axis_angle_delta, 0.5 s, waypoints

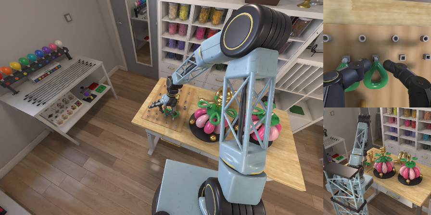R 551 314 72, -16 15 -98, 21 97 12, 22, tips 0 -24 175, 30 125 157, 0 22 178, -30 121 160. Base. Camera 13 221 847, 59 14 -79, 22 -97 0

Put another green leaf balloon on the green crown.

position: -0.1 0.2 -0.6; rotation: -0.01 0.00 1.00 1.5; gripper: 2.3; thumb: 0.0 -0.2 0.0; index: 0.0 0.0 0.0; middle: 0.0 0.0 0.0; ring: 0.0 0.5 -0.4
base: 0.0 0.0 0.1
